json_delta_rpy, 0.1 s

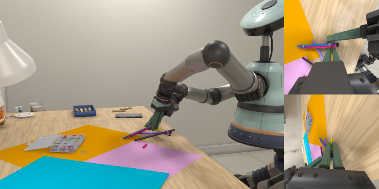R 448 301 29, 34 71 -62, -22 -58 -79, 7. L 409 322 34, 35 -15 -92, -38 -93 0, 7. Camera -229 1531 417, 49 -85 -17, -87 -50 0

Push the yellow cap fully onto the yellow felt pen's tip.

{"right": {"position": {"x": 0.7, "y": -0.1, "z": -0.3}, "rotation": {"roll": 0.9, "pitch": -0.4, "yaw": 0.1}, "grip": 0.00}, "left": {"position": {"x": -0.4, "y": 0.6, "z": 0.2}, "grip": 0.00}}
